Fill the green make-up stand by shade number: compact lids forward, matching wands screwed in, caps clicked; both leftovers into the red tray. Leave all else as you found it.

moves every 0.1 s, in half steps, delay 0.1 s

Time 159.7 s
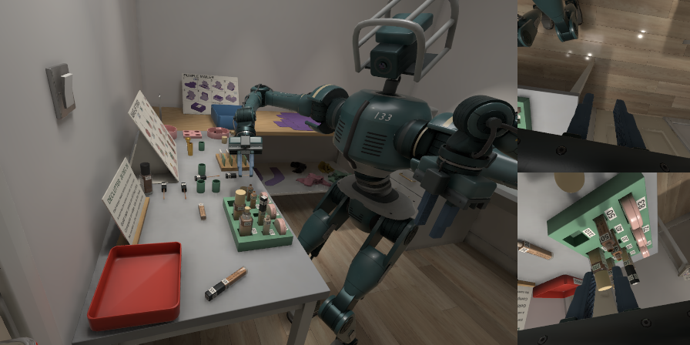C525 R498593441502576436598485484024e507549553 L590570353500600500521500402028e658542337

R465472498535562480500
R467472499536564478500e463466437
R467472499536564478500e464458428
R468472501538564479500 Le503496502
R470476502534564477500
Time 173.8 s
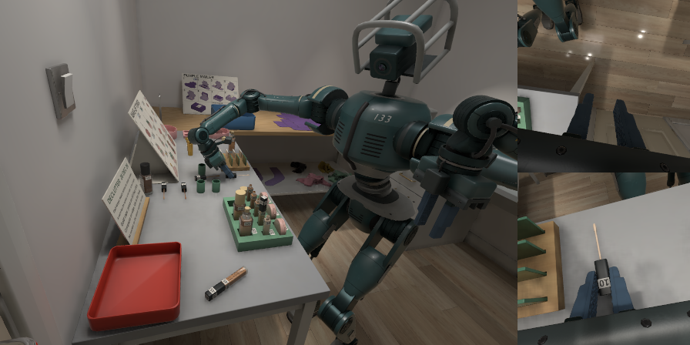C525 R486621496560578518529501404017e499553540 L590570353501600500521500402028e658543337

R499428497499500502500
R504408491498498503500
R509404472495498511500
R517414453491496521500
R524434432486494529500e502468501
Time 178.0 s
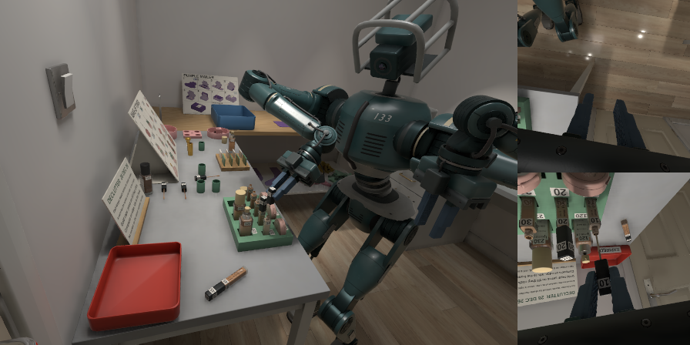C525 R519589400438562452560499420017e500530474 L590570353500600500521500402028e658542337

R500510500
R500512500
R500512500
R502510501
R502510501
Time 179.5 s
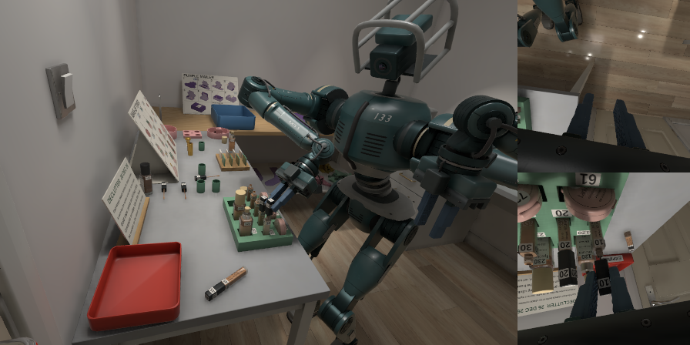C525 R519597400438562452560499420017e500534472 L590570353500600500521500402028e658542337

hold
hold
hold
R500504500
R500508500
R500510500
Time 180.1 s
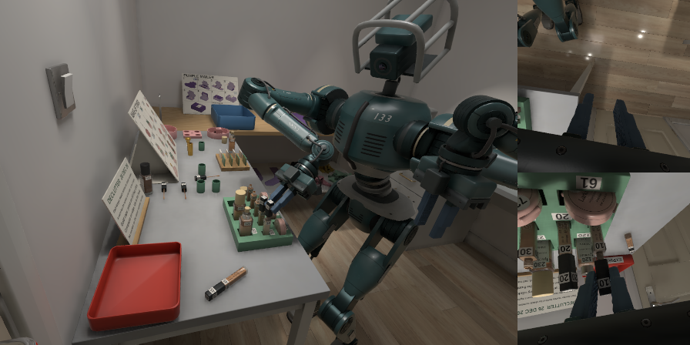C525 R520598400438562452560499420017e500535472 L590570353500600500521500402028e658542337

R500510500
hold
hold
hold
R502500501
R502494501
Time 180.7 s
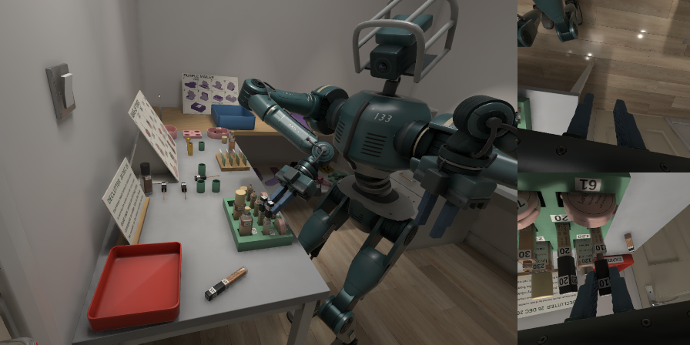C525 R520599400438562452560499420017e500536471 L590571354500600500521500402028e658542337

R500492500
R499496502
R499504502
R500508500
R500508500
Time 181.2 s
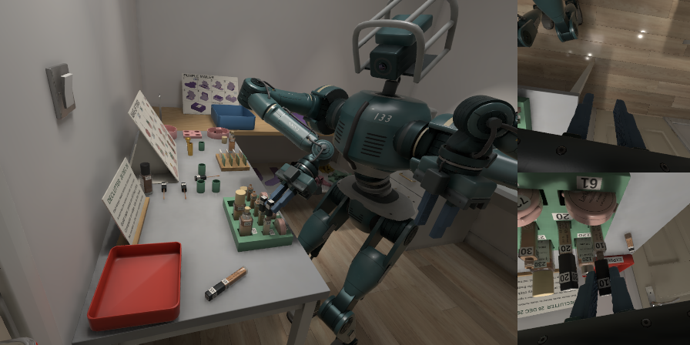C525 R520598400438562452560499420017e500536472 L590570353500600501521500402028e658542337

R500508500
R500508500
hold
hold
R499498502
R499492502
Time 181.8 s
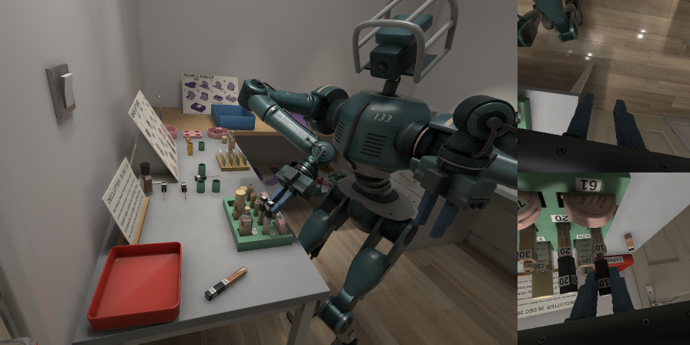C525 R520599400438562452560499420017e500536472 L590570354500600500521500402028e658542337

R500492500
R501498498
R500502500
hold
hold
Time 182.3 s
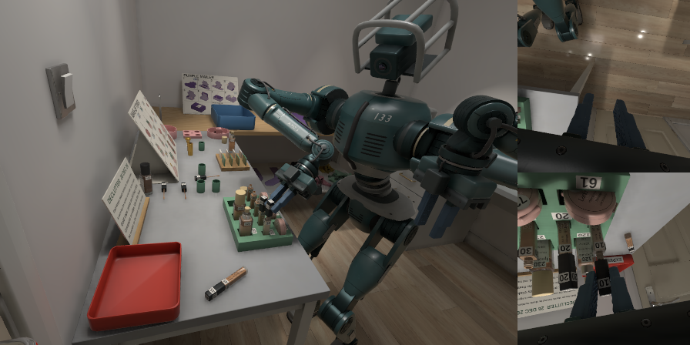C525 R520598400438562452560499420017e500536472 L590570353500600501521500402028e658542337

hold
R500504500e502494497
R500506500
R501508498
R500508500
R500508500
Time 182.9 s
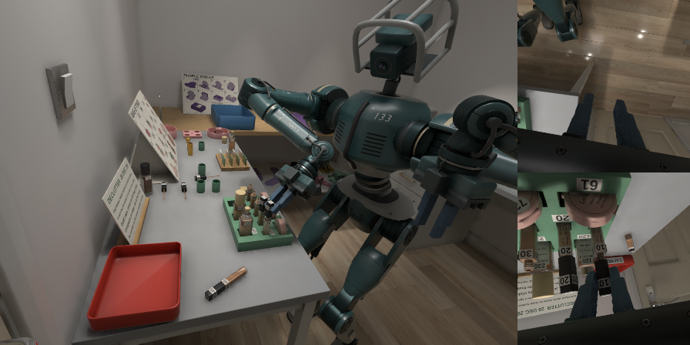C525 R520599400438562452560499420017e500535471 L590570354500600500521500402028e658542337

hold
hold
R499498502
R499492502
hold
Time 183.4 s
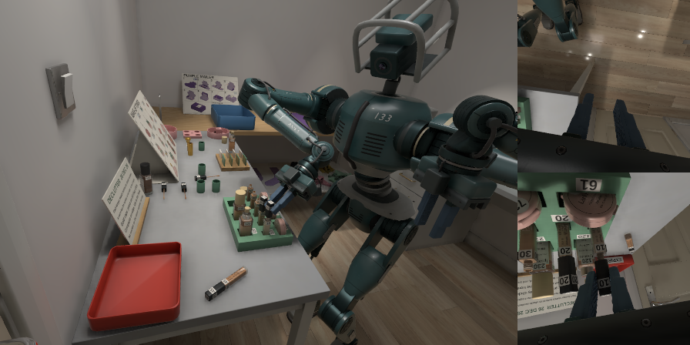C525 R519598400438562452560499420017e500535472 L590571353501600501521500402028e658542337

R501498498
R501502498
R500502500
hold
hold
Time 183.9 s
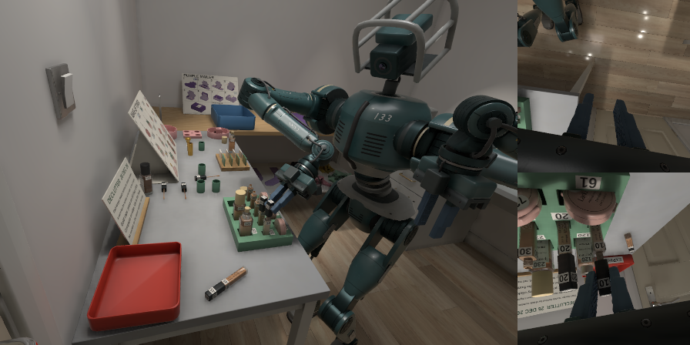C525 R519598400438562452560499420017e500535472 L590570353500600500521500402028e658542337

R500504500
R500508500
R500508500
R500508500
hold
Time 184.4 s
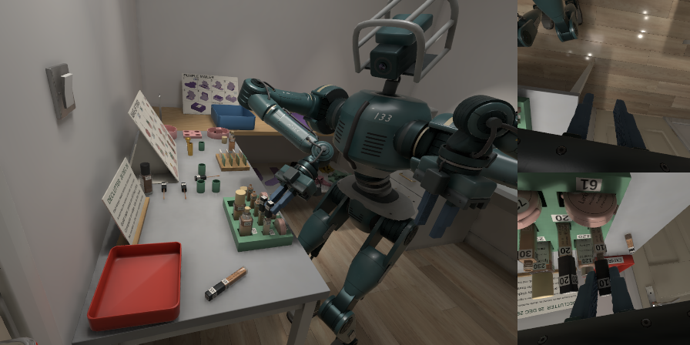C525 R519599400438562452560499420017e500536472 L590570354500600500521500402028e658542337

hold
R500498500
R500492500
hold
R499498502
hold
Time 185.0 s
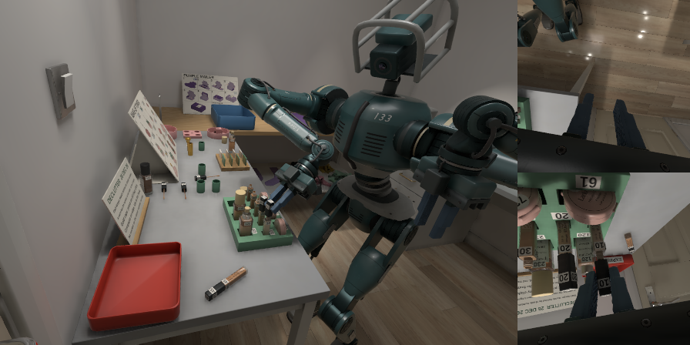C525 R519598400438562452560499420017e500535472 L590570353500600501521500402028e658542337

hold
hold
R501502498
hold
R500504500
R500506500
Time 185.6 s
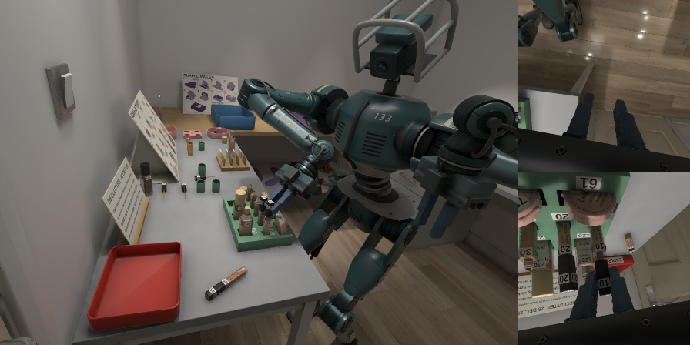C525 R519598400438562452560499420017e500535472 L590570353500600500521500402028e658542337

R500508500
R500508500
hold
hold
R500498500
R500490500
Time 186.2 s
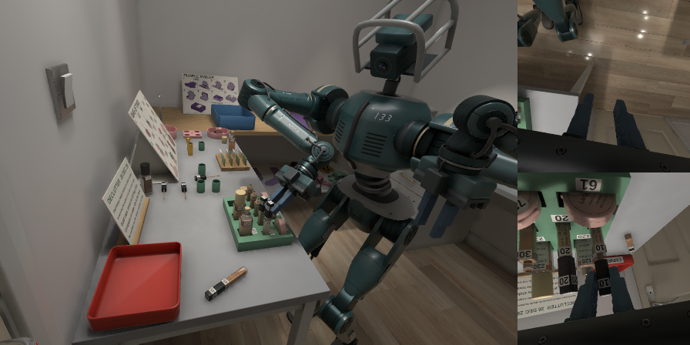C525 R520599400438562452560499420017e500536472 L590570354500600500521500402028e658542337

R500492500
R502500501
Re501496498
hold
hold
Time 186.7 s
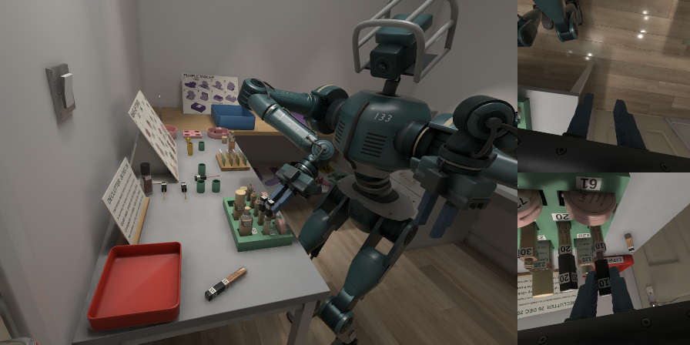C525 R520598400438562452560499420017e500535472 L590571353501600501521500402028e658542337

hold
hold
R499502502
R499504502
R500506500
R500508500
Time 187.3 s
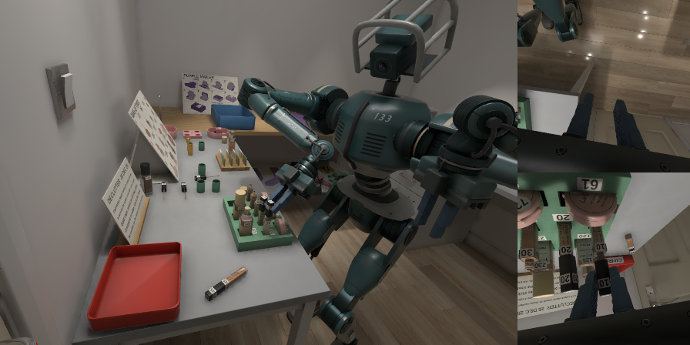C525 R520599400438562452560499420017e500535472 L590570354500600500521500402028e658542337

R500508500
hold
hold
R500498500
R500490500
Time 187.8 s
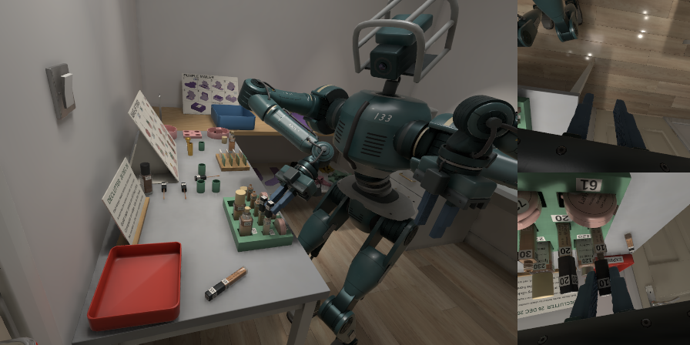C525 R520599400438562452560499420017e500536472 L590570354500600500521500402028e658542337

R498492499
R498500499
hold
hold
hold
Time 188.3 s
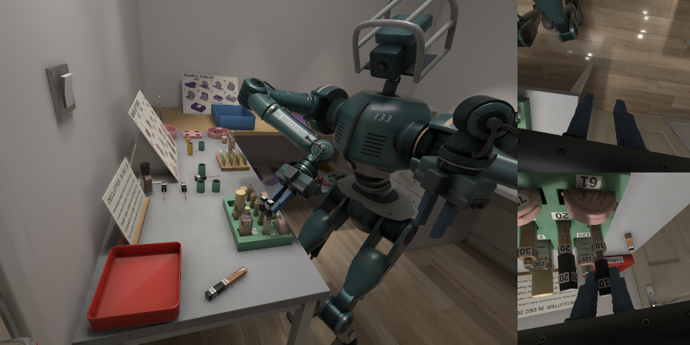C525 R519598400438562452560499420017e500535472 L590570353500600500521500402028e658542337

R500504500
R500506500
R500508500
R500508500
hold
hold
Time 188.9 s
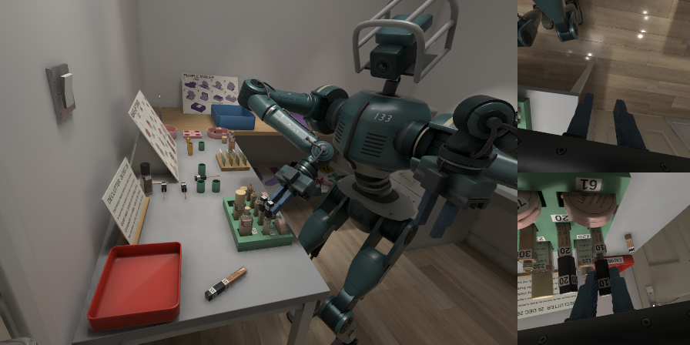C525 R519600400438562452560499420017e500536472 L590570353500600500521500402028e658542337

hold
hold
R500504500
R500508500500500500511
hold
hold
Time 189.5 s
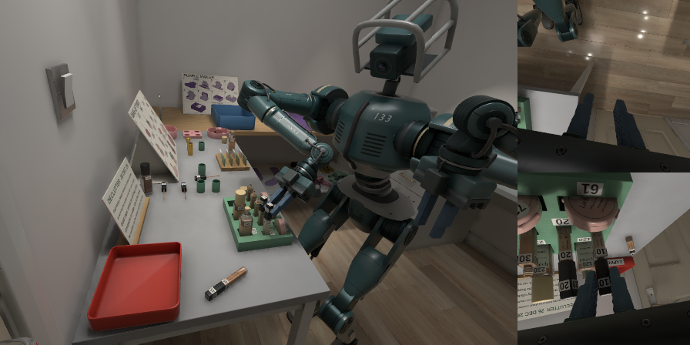C525 R519601400438562452560499420028e500537471 L590570353500600501521500402028e658542337

hold
hold
R498500499504490501500e495486511
R499500497510474499500
R499500494514456497500
R499502494519442496500e483466565
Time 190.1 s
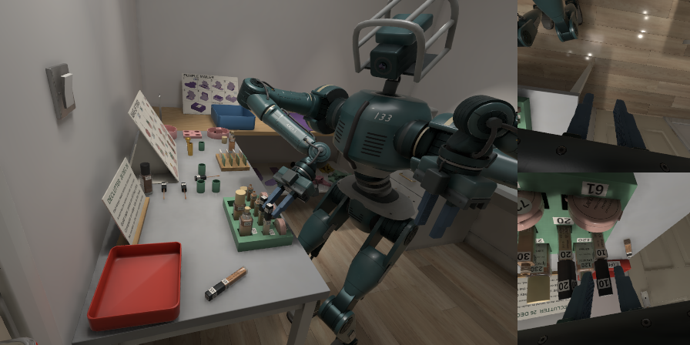C525 R519601399445565448570502429028e498534477 L590570353500600501521500402028e658542337

R501502496521436497500
R502502497521434497500
R501502498522432496500e501450549
R503502499522434496500
R503500499517444497500
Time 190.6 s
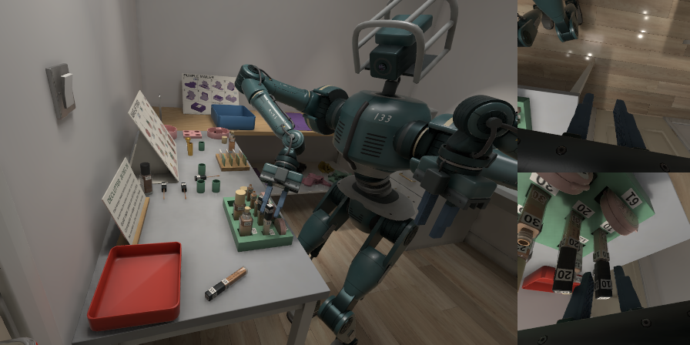C525 R519601399486579440599509489028e497521491 L590570354500600500521500402028e658542337

R502500501514452497500
R500500500514458497500e514468497
R500500500513458499500e494514506
R502502501514454500500e474558517
R501502506516450498500
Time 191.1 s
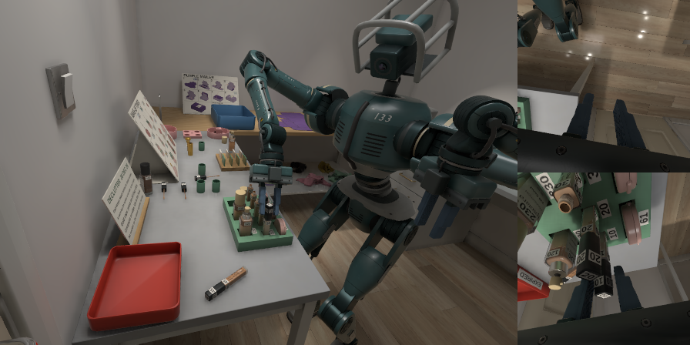C525 R519601399508585448596507527028e497521492 L590571353500600501521500402028e658542337

R501500506516440501500
R502500504516430508500
R504502505513420516500
R504500505510416521500e506514458
R502500504507414526500
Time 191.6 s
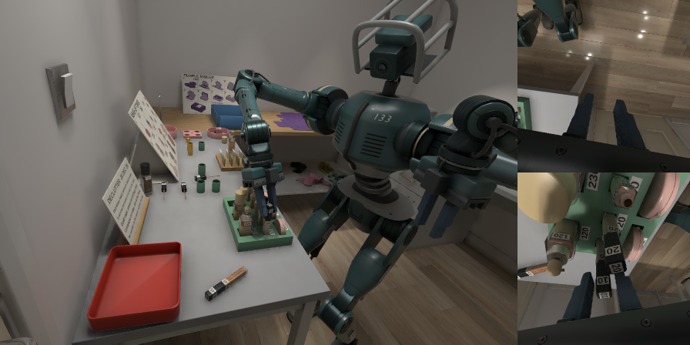C525 R520602400527592473562505579028e495532487 L590570353500600500521500402028e658542337

R502500501504414529500e514498454
R500502500503414528500
R498498499504412527500e518490459
R497500501506414528500
R496498499503416528500
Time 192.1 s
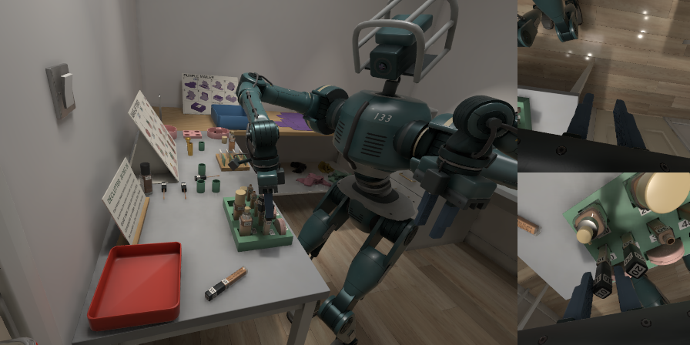C525 R520602400513599496475507597028e500531475 L590571353501600500521500402028e658542337

R497498498502432523500e513488477
R498498499502452516485
R500500500502474508500
hold
hold
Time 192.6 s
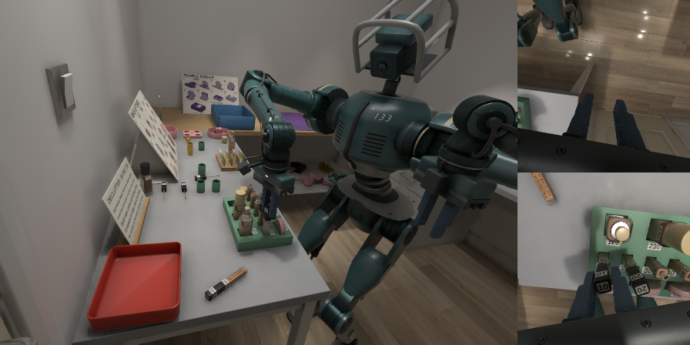C525 R519601400501600500440501580017e502529472 L590570353500600500521500402028e658542337

R498500499500502500500
R498500499500520500495
R500500500500544500500
R500500500499572502500e507484497
R500502500500594500500
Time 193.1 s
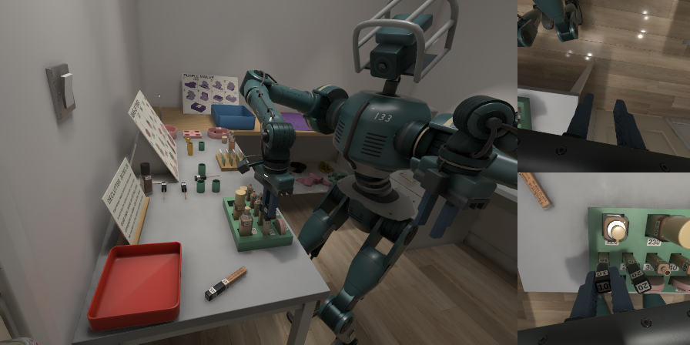C525 R519601400501600500459501591017e502528472 L590570353500600501521500402028e658542337

R500502500502602501500e508482496
R499502502502604501500
R499502502502606501500e511478495
R499502502500606500500
R499502502500606500500e512480493
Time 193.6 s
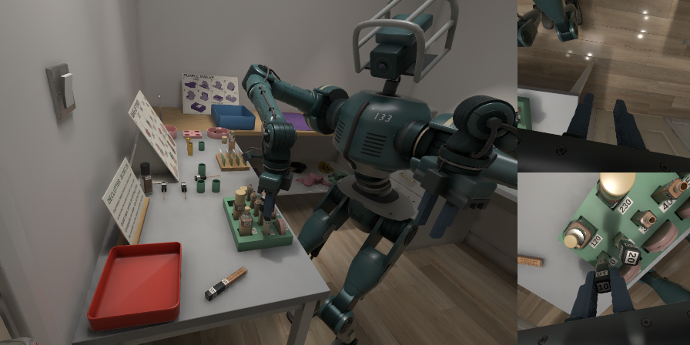C525 R519601400501600499560500580017e504523471 L590571353500600501521500402028e658542337

R500502500502606501500
R500502500502606501500
R500502500500606500500e513480492
R499502502500606500500
R499502502500606500500e516476491
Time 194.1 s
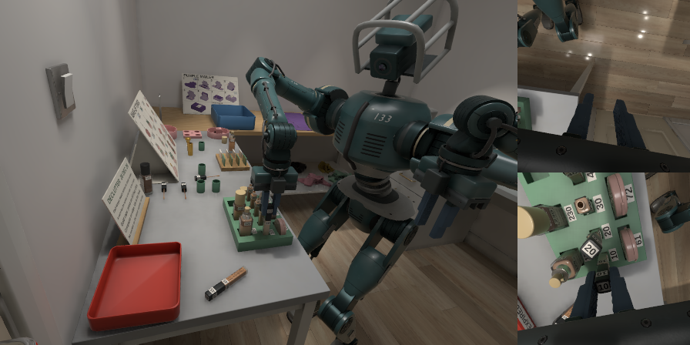C525 R519601400500600500600500503017e507518469 L590570354500600500521500402028e658542337

R500502500500606500500
R500502500500606500500e519476489
R500502500501606498500
R500502500501606498500
R502502501502606501500e508494496
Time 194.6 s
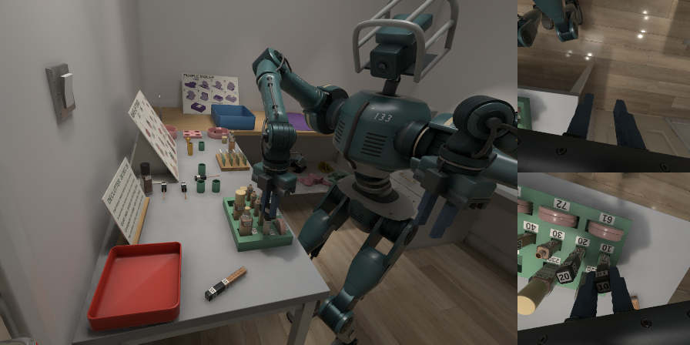C525 R519602400501600500549500413017e512512467 L590571353500600500521500402028e658542337

R502502501502606501500e500502500
R502502501500604500500e497504501
R501502503500604500500e499500502
R502502501500606500500
R500502500501606498500e501500498
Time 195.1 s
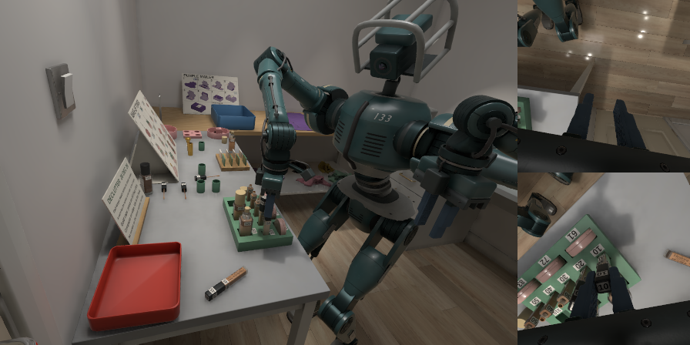C525 R519602400501600500454500411017e512511467 L590570353500600500521500402028e658542337

R500502500503590499500
R500502500500568500511
R502502501500540500500
R500500500500516500500
hold
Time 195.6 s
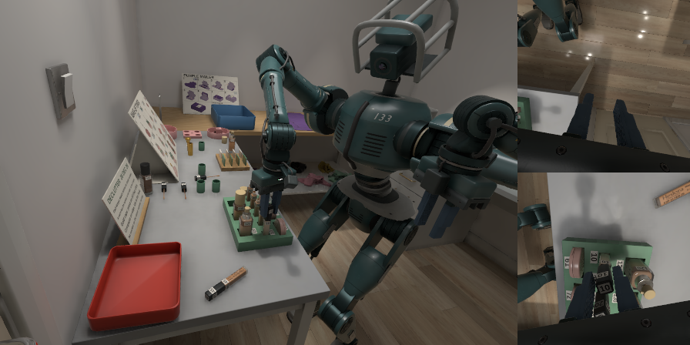C525 R520602400501600500415501447028e513510466 L590570353500600500521500402028e658542337

hold
R500500500
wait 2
R500500500500476500500
R500500500500450500500
R500502500500424500500e487516506
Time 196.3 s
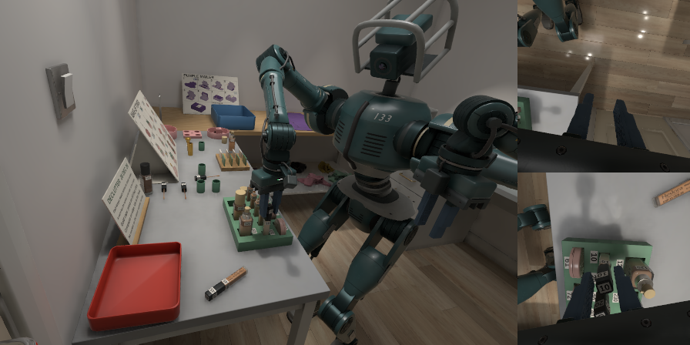C525 R520602400501600500423501437028e512512467 L590570353500600500521500402028e658542337

R500500500500406500500
R500500500500398500500
R500500500500396500500e484522506
R500500500500396500500
R501500498500396500500
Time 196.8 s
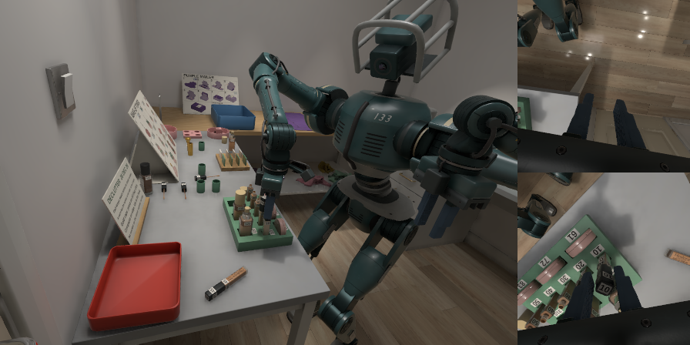C525 R519602400501600500501500400028e508517469 L590570354500600501521500402028e658542337

R500500500500398500500e488520504
R498500499500396500500
R500500500500396500500e491518503
R500502500500396500500
R500500500500396500500
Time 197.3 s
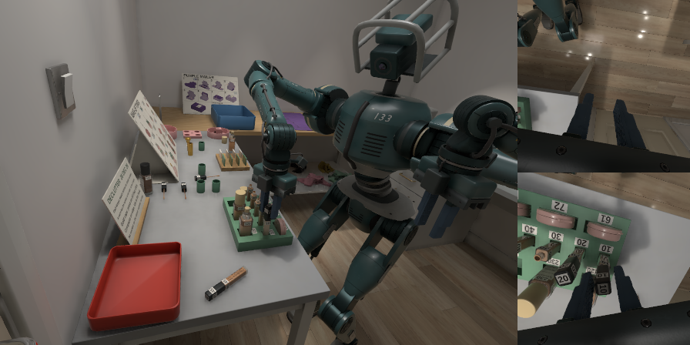C525 R519602400501600500588499452028e504523471 L590571353500600501521500402028e658542337

R500500500500396500500e493516503
R500500500500396500500
R500500500500396500500e494514501
R500500500500396500500
R500500500500396500500
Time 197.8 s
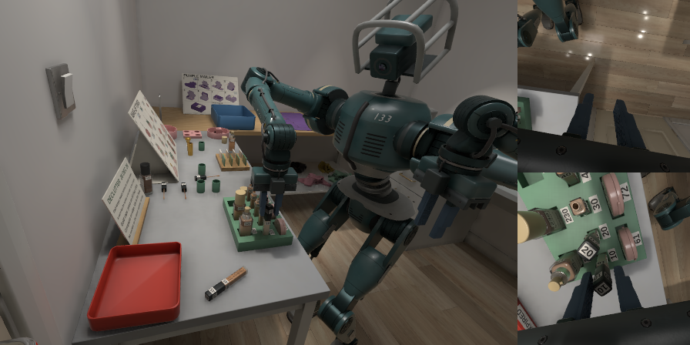C525 R519602400501600500589499546028e502528471 L590570353500600500521500402028e658542337

R500500500500396500500e496512502
R500500500500396500500
R500500500500396500500
R500500500500396500500e496510502
R498500499500396500500
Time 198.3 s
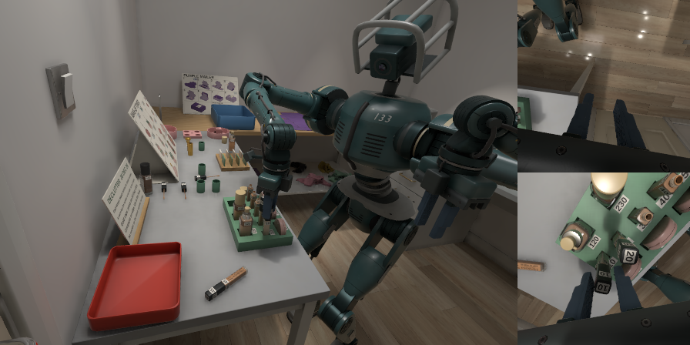C525 R519602400501600500512500599028e501532472 L590570353500600500521500402028e658542337

R500500500500400500500
R500502500500416500500e498506503
R500500500498436499485
R500500500500464500500
R500500500
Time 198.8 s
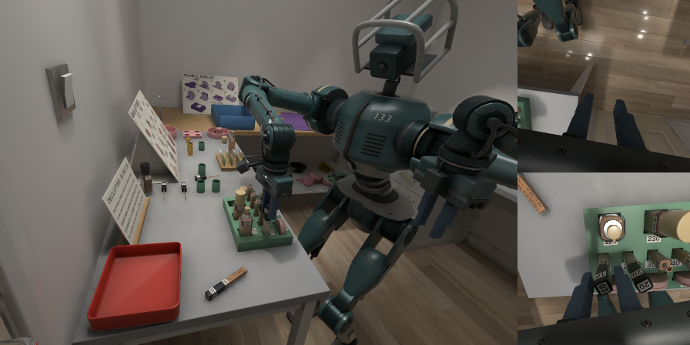C525 R519602400501600500447501585019e500534472 L590570353500600501521500402028e658542337

hold
hold
hold
R500500500500544500495
R500500500500588500500e502490501
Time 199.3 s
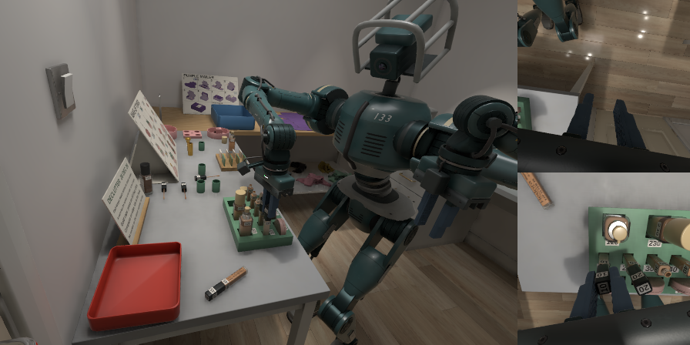C525 R519602400501600500467500594017e500534472 L590570353500600500521500402028e658542337

R500500500500604500500
R500500500500604500500
R500500500500606500500e505486496
R500500500500606500500
R500500500502606501500e507482497
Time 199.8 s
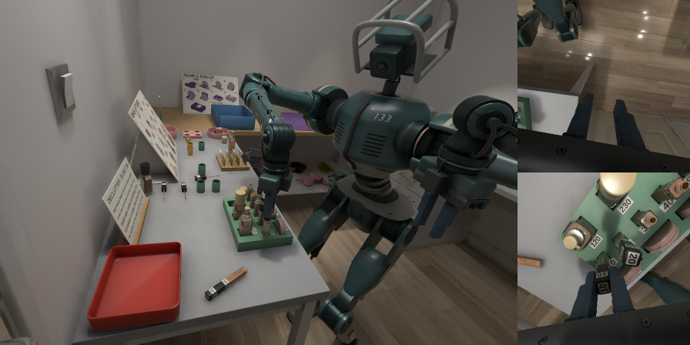C525 R519602400501600500560500580017e501530472 L590571353500600501521500402028e658542337

R500500500502606501500
R500500500502604501500
R499500502500604500500e507482497
R499500502500606500500
R500502500502606501500
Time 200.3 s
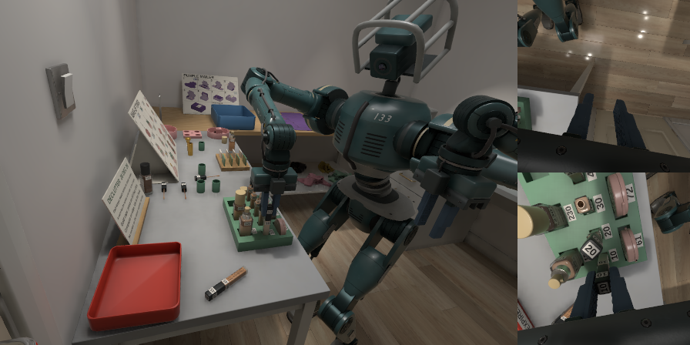C525 R519602400501600500600499504017e503526471 L590570353500600501521500402028e658542337

R500502500502606501500e509482494
R499500502500602500500
R501500503500584500500e509480497
R502500501500564500500
R500500500502550501500
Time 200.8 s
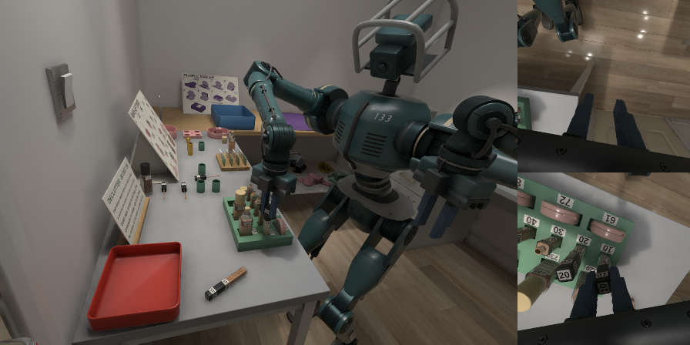C525 R519602400501600500570500429017e505522470 L590571353501600501521500402028e658542337

R500500500501542498500
R500500500501538498500
R500500500500536500500
R500500500500528500500
R500500500500518500500
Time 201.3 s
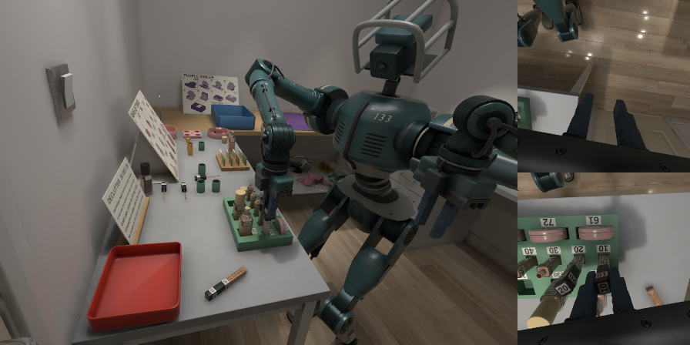C525 R519602400501600501543500410018e506521470 L590570353500600500521500402028e658542337

R500500500500500500500
hold
hold
hold
hold
R500500500500500500511
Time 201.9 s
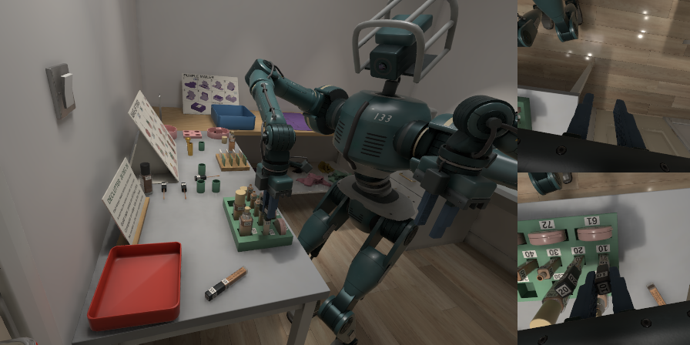C525 R519602400501600500543500410017e506521470 L590570353500600500521500402028e658542337

hold
hold
hold
hold
R500488500
